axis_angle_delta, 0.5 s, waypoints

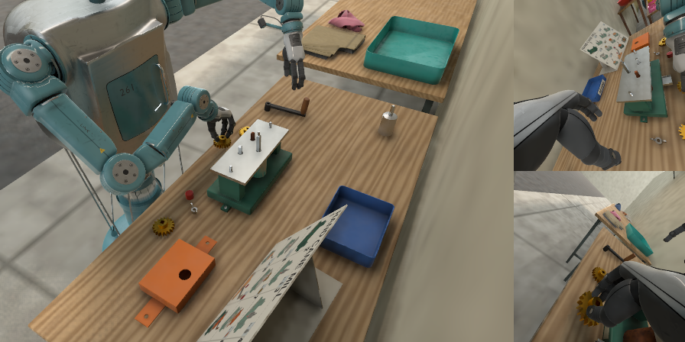R 310 137 68, 0 0 -100, 18 98 0, 17, tips 15 30 124, 21 61 125, 3 64 125. L 460 330 223, 0 0 -100, -70 71 0, 68, tips 15 -5 124, 21 -88 126, 4 -88 125. Base. Camera 852 -625 797, -34 64 -69, 88 48 1

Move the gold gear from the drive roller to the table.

right position: 0.0 0.0 -3.9; rotation: 0.98 -0.16 -0.13 0.3; gripper: 0.2; thumb: 0.0 1.3 -0.4; index: 0.0 -0.8 -0.3; middle: 0.1 -0.6 -0.2
left position: 0.0 0.0 0.0; rotation: -0.82 0.58 -0.05 0.2; gripper: 6.8; thumb: 0.0 0.0 0.0; index: 0.0 0.0 0.0
base: 0.0 0.0 0.0
